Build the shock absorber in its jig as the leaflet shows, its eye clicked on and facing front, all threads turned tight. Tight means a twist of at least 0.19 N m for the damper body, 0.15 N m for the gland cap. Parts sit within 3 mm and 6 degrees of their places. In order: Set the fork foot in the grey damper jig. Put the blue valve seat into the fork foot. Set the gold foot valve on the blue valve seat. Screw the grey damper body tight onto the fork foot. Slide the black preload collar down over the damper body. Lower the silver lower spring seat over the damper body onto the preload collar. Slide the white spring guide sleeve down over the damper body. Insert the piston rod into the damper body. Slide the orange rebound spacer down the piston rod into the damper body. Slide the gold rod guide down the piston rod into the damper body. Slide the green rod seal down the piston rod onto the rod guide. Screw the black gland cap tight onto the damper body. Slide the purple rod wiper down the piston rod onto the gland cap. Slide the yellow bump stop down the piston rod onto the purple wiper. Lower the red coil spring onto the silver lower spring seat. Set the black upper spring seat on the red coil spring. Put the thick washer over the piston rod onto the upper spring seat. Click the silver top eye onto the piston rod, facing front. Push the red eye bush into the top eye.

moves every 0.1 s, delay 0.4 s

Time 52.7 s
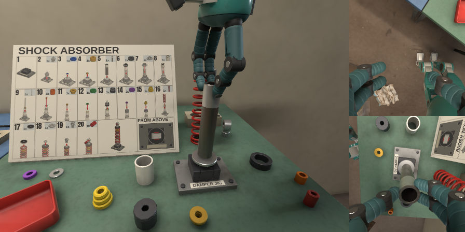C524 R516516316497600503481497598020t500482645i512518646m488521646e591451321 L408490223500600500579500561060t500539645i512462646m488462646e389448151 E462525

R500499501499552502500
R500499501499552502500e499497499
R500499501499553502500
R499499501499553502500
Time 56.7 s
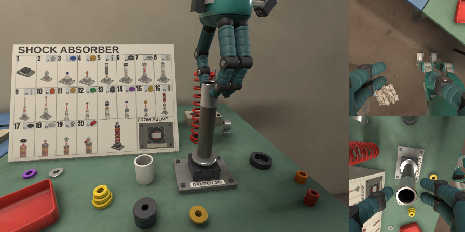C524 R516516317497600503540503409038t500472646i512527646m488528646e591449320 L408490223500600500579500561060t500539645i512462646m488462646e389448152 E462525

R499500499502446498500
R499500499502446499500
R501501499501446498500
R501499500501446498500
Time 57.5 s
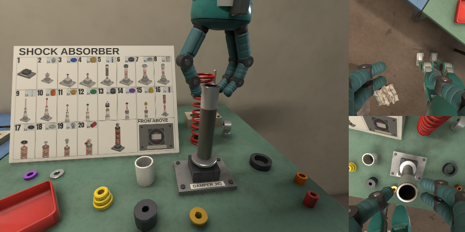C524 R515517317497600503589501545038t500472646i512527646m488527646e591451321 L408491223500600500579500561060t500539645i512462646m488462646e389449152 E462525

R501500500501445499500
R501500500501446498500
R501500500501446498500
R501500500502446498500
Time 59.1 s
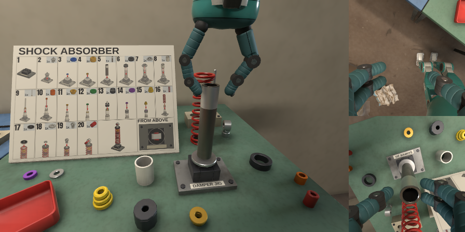C524 R516516317497600502401497510038t500472646i512527646m488527646e592452321 L408490223500600501579500561060t500539645i512462646m488462646e389448152 E462525

Rt500505500i500495500m500496500
R500500500t500505500i500495500m500496500
Rt500501500i500495500m500501500
Rt500505498i500496499m500496499
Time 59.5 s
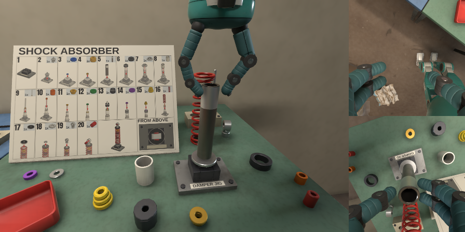C524 R516516317501600500401500510030t500476645i512523646m488524646e590453322 L408490223500600500579500561060t500539645i512462646m488462646e389448151 E462525

R500501500t500515494i500490496m500488496
R500502501t500519492i500487495m500485495
Rt500517493
Rt500519492i500486495m500485495
Rt500521491i500484494m500483494
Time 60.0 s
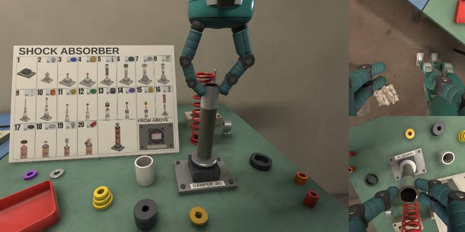C524 R516516317500600501401500510024t500480646i512519647m488522647e590453322 L408490223500600501579500561060t500539645i512462646m488462646e389448151 E462525

Rt500523489i500482493m500481493
R500500500500507500500t500524489
R500501500500519500500
R500501500500533500500
R500500500500544500500
R500501500500550501500e500496499
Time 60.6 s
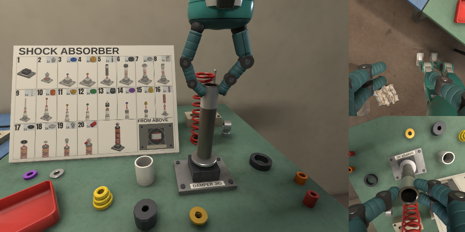C524 R516517317500600501401500512020t500482645i512518646m488521646e590453322 L408490223500600501579500561060t500539645i512462646m488462646e389448152 E462525

R500501500500552501500
R500500500500552500500
R500500500500552500500
R499501500501552500500
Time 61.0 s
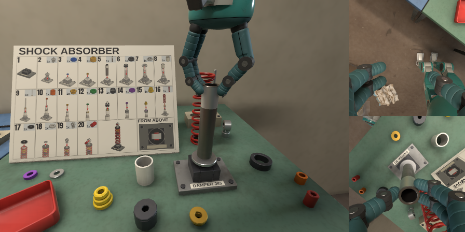C524 R516516317501600500421500561020t500482645i512518646m488521646e589453322 L408490223500600501579500561060t500539645i512462646m488462646e389448152 E462525

R499501500501552500500e498496500
R500501500500552500500
R500501500500552501500
R499501500500552501500
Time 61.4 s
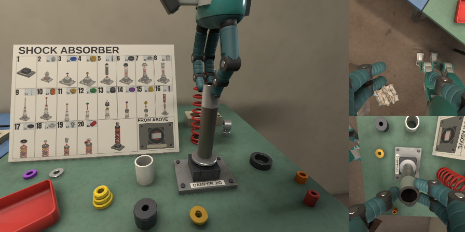C524 R515516317500600500487500599020t500482645i512518646m488521646e589452322 L408490223500600501579500561060t500539645i512462646m488462646e389448152 E462525

R500501500500552500500
R500501500500552500500
R500501501501552500500e499497500
R500501501501552500500
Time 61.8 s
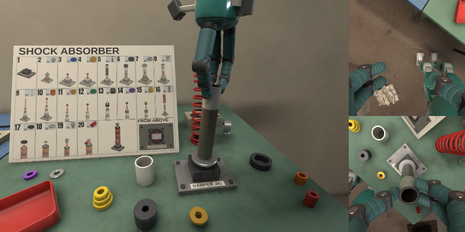C524 R515517317500600500560500580020t500482645i512518646m488521646e589451322 L408490223500600501579500561060t500539645i512462646m488462646e389448151 E462525

R500501500500552501500
R500501500500552501500
R501501500500552500500e501496499
R501501500500552500500
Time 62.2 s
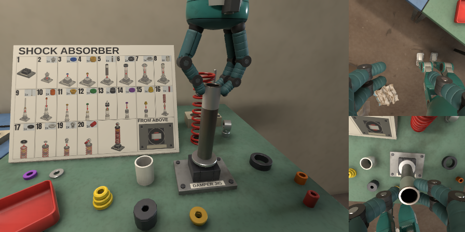C524 R515516317500600500597499524020t500482645i512518646m488521646e588451322 L408490223500600501579500561060t500539645i512462646m488462646e389448152 E462525

R501501500500552500500
R501501500500552500500
R501501501501552500500
R500501500501552501500
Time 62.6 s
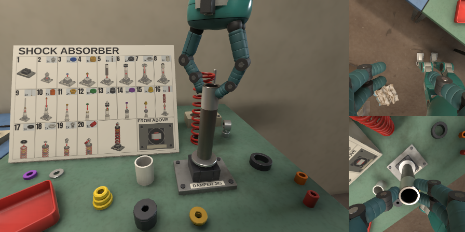C524 R515517317500600500580500441020t500482645i512518646m488521646e589450322 L408490223500600501579500561060t500539645i512462646m488462646e389448151 E462525

R500501500500552501500e500496499
R501501500500552501500
R500500500500552500500
R500500499500552500500
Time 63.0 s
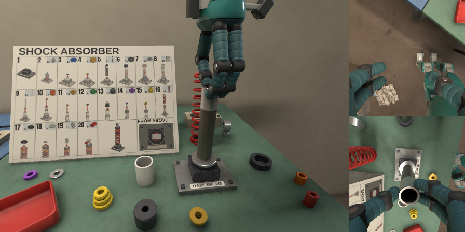C524 R515517317501600501515501401020t500482645i512518646m488521646e589450322 L408490223500600501579500561060t500539645i512462646m488462646e389448151 E462525

R500501499500552501500
R501501499501540501500
R501500500500519500500
hold
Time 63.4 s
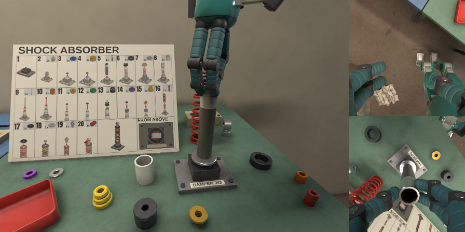C524 R515516317501600500441500419020t500482645i512518646m488521646e589448321 L408490223500600501579500561060t500539645i512462646m488462646e389448152 E462525

R499501500500501500500
hold
R500500500
R500500500500501500500t500512495i500490497m500490497
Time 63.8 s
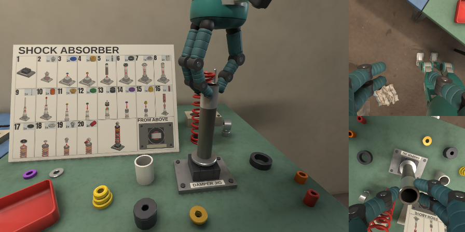C524 R516516317500600500411500454020t500482645i512518646m488521646e589448321 L408490223500600501579500561060t500539645i512462646m488462646e389448152 E462525

R500501500500504500500t500501500i500499500m500499500
R500501500500506500500t500499500i500501500m500501500
R500501500500506500500t500498500i500503500m500503500
R500501500500498499500t500497500i500504500m500504500
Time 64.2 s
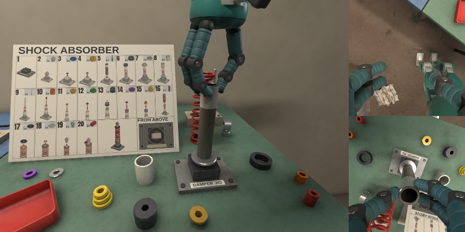C524 R516516317500600500411500454020t500482645i512518646m488521646e589448321 L408490223500600501579500561060t500539645i512462646m488462646e389448152 E462525

R500500501500482499500t500493500i500508500m500507500e499497500
R499500501500466500500t500491500i500507500m500505500
R499500501500455500500t500494500m500502500
R500501501500448499500
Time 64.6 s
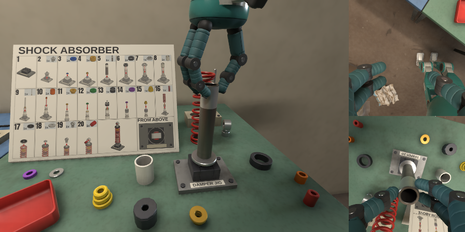C524 R516516317500600500408500461025t500479645i512520646m488523646e589448321 L408490223500600501579500561060t500539645i512462646m488462646e389448152 E462525

R500500501500446499500
R499500501499446500500
R498500501499446500500e499498500
R499500500500446500500
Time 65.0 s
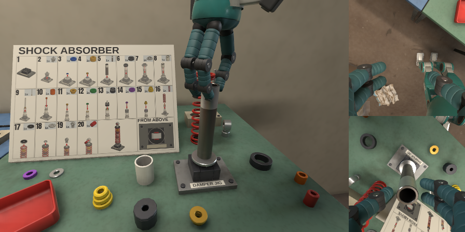C524 R515517317500600500442501419039t500471645i512527646m488528646e589448321 L408490223500600501579500561060t500539645i512462646m488462646e389448152 E462525

R499499500500446500500
R499500500500446499500
R498500500500445499500
R499500499500445499500
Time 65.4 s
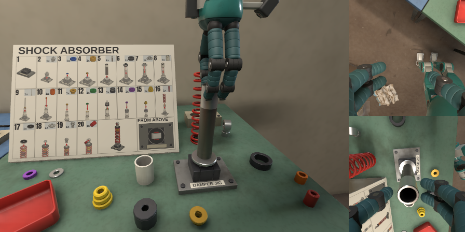C524 R515517318500600500520500402039t500471645i512527646m488528646e589449321 L408490223500600501579500561060t500539645i512462646m488462646e389448152 E462525

R500501499500446500500e499501500
R499500499499446500500
R499500499500446500500
R500500499500446500500
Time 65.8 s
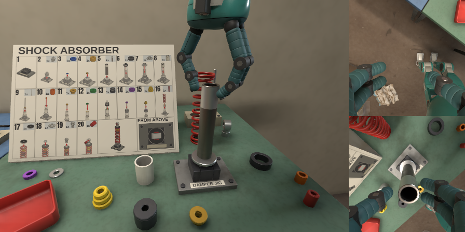C524 R514516318500600500585500447039t500471645i512527646m488528646e588450322 L408490223500600501579500561060t500539645i512462646m488462646e389448152 E462525

R501500498500446499500e500500500
R500500498500446499500
R500500499500445500500
R501501499499445499500
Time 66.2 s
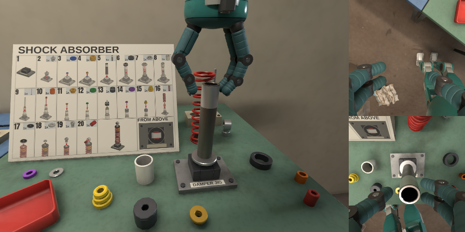C524 R514516317500600501597500526039t500471645i512527646m488528646e588450322 L408490223500600501579500561060t500539645i512462646m488462646e389448152 E462525

R501500499499446499500e501500500
R501500499500446500500
R501500500500446500500
R501500500500446499500
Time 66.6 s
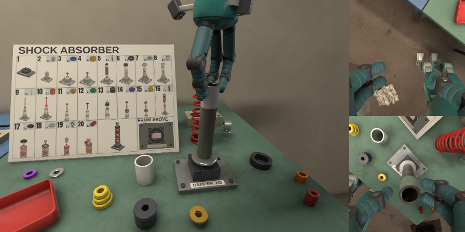C524 R515516317500600501547499588039t500471645i512527646m488528646e588451322 L408490223500600501579500561060t500539645i512462646m488462646e389448152 E462525

R501500501500445499500e501500500
R501500500499446499500
R501500500499446499500
R501500501500450500500
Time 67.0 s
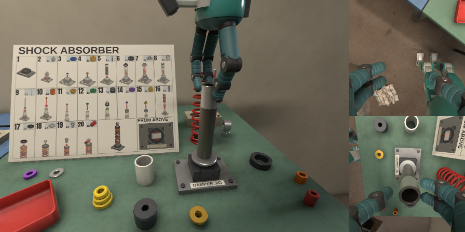C524 R515517316500600501469500595039t500471645i512527646m488528646e589452322 L408490223500600501579500561060t500539645i512462646m488462646e389448152 E462525

R501500501500459500500e502499499
R501500501500473500500
R500500500500488500500
hold
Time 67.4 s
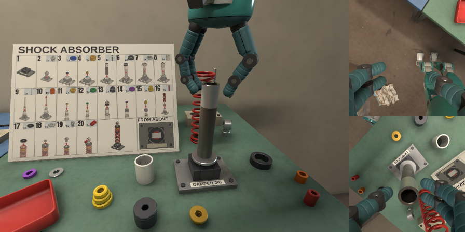C524 R515516317501600500410500543039t500471645i512528646m488528646e589452322 L408490223500600501579500561060t500539645i512462646m488462646e389448152 E462525

R500500500
hold
Rt500505500i500495500m500496500
hold
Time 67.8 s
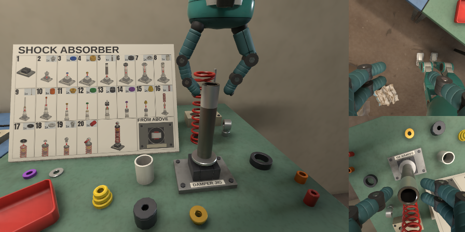C524 R516516317500600501401500511039t500471645i512527646m488528646e590452322 L408490223500600501579500561060t500539645i512462646m488462646e389448152 E462525

Rt500505500m500496500
Rt500505500i500495500m500496500
Rt500505500i500495500m500496500
Rt500505500i500495500m500496500
Rt500505500i500495500m500496500
Rt500504499i500497499m500497499
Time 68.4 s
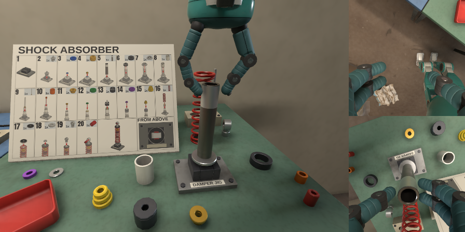C524 R516516317500600501401500511031t500476645i512523646m488524646e590452322 L408490223500600501579500561060t500539645i512462646m488462646e389448152 E462525

Rt500513495i500490497m500490497
Rt500522489i500483493m500483493
R500500500500507500500t500525488i500481492m500481493
R500500500500519500500i500481492m500480493
R499499500500532500500
R499499500500544500500
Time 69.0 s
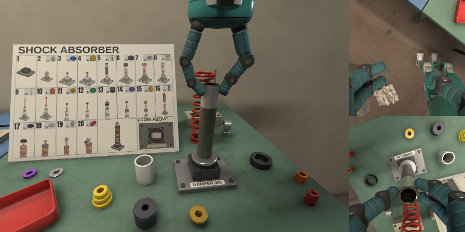C524 R516516317500600501401500511022t500480646i512519647m488521646e590452322 L408490223500600501579500561060t500539645i512462646m488462646e389448152 E462525

R499500500500550500500e499497500
R500500499500552501500
R500500499501552501500
R500500500500552500500
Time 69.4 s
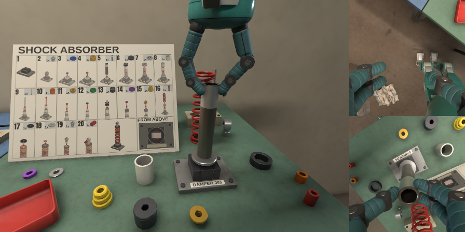C524 R516516317500600500407500537020t500482645i512517646m488520646e589452322 L408490223500600501579500561060t500539645i512462646m488462646e389448152 E462525

R499500500500552500500e498496500
R499500500500552500500
R499500500500551501500
R500500501500552501500
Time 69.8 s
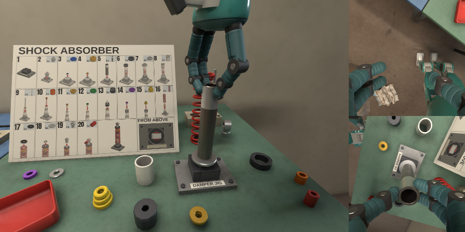C524 R515517317500600501459499591020t500482645i512517646m488520646e589452322 L408490223500600501579500561060t500539645i512462646m488462646e389448152 E462525

R500500501500552500500
R500500501500552500500
R500500500501552500500e500497500
R500500500501552500500
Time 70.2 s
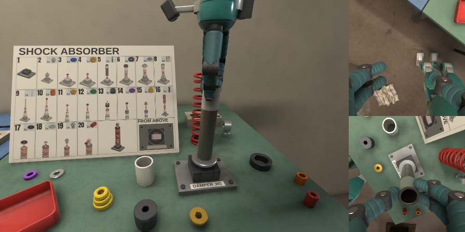C524 R515517317501600500525500597020t500482645i512517646m488520646e589452322 L408490223500600501579500561060t500539645i512462646m488462646e389448151 E462525

R500499500500552501500
R501500501500552501500
R501500501501552500500e500495499
R501500501501552500500
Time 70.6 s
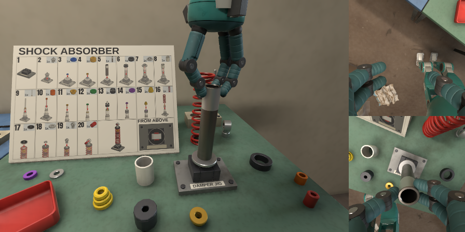C524 R515517317501600500591499542020t500482645i512517646m488520646e588451322 L408490223500600501579500561060t500539645i512462646m488462646e389448151 E462525

R500500500500552501500
R501500500500552501500
R501500500500552500500
R501500500500552500500
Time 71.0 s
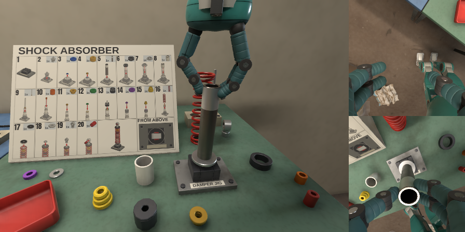C524 R515517317500600500594500466020t500482645i512517646m488520646e588450322 L408490223500600501579500561060t500539645i512462646m488462646e389448151 E462525

R500500500500552500500e501495499
R500500500501552500500
R500500500501552500500
R501500499500552500500
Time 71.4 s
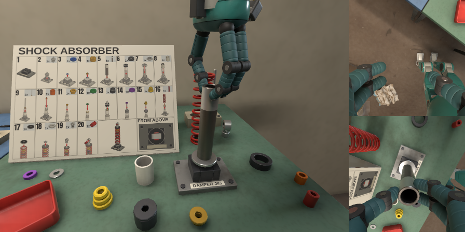C524 R515517317500600500543500410020t500482645i512517646m488520646e589450322 L408490223500600501579500561060t500539645i512462646m488462646e389448151 E462525

R501500499500552501500
R500500499501552501500
R500499499501540500500
R500499500500519500500
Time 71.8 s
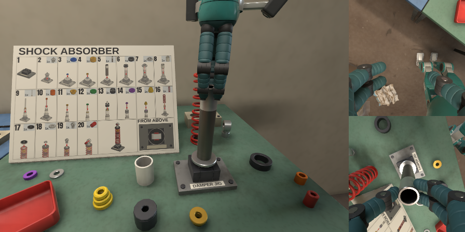C524 R515517317501600500467501405020t500482645i512517646m488520646e589449321 L408490223500600501579500561060t500539645i512462646m488462646e389448151 E462525

R500500500500505500500
hold
hold
R500499500500503500500t500512495i500491497m500489497
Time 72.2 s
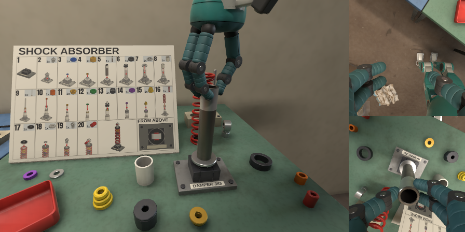C524 R516517317500600501413501450020t500482645i512517646m488520646e589449321 L408490223500600501579500561060t500539645i512462646m488462646e389448151 E462525

R500499500500505500500t500501500i500499500m500499500
R500500500500506500500t500499500i500501500m500501500e499495499
Rt500498500i500503500m500503500
R500500500500491500500t500497500i500504500m500504500
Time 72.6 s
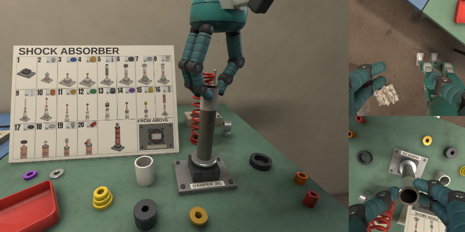C524 R516517317500600501411500454020t500482645i512517646m488520646e589449321 L408490223500600501579500561060t500539645i512462646m488462646e389448151 E462525

R500500500500475499500t500493500i500508500m500507500
R500500501500460499500t500493500m500505500
R499500501499450499500t500495500m500502500
R499500501499447500500
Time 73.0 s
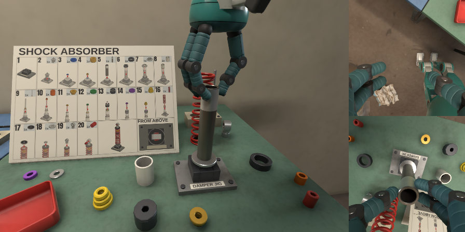C524 R516517317500600501408500460025t500479645i512519646m488522647e589448321 L408490223500600501579500561060t500539645i512462646m488462646e389448151 E462525

R499500501500446500500
R499500501500446500500
R499500500500446499500e498499501
R499500500500446499500
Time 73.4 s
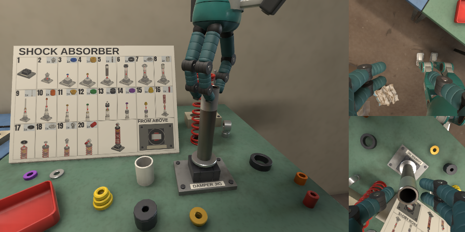C524 R516517317501600500442501418038t500472645i512526646m488528647e589449321 L408491223500600501579500561060t500539645i512462646m488462646e389448151 E462525

R499500500500446500500
R499499500500446500500
R499500499500446499500
R499501499499446499500e498500501
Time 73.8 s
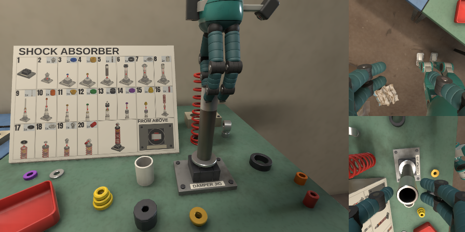C524 R515517317500600500519500402039t500472645i512527646m488527647e589449322 L408490223500600501579500561060t500539645i512462646m488462646e389448151 E462525

R499500499499446499500
R500499499500446500500
R500500499500446500500
R500500499500446500500
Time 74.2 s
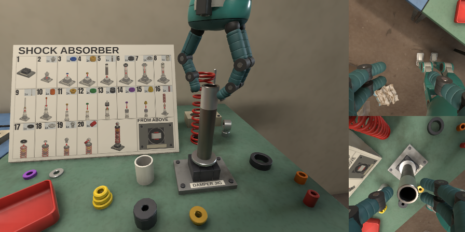C524 R515517317500600501585500447039t500472645i512527646m488527647e588450322 L408490223500600501579500561060t500539645i512462646m488462646e389448152 E462525

R500501499500447499500e500499500
R500500499500455499500
R500500499499465500500
R501501500499480500500
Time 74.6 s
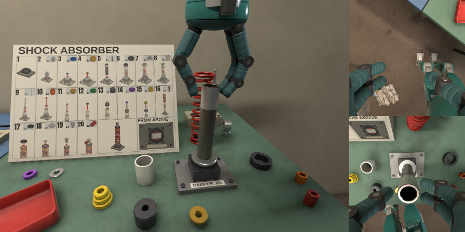C524 R515517317500600501597500525039t500472645i512527646m488527647e588451322 L408490223500600501579500561060t500539645i512462646m488462646e389448152 E462525

hold
hold
hold
hold
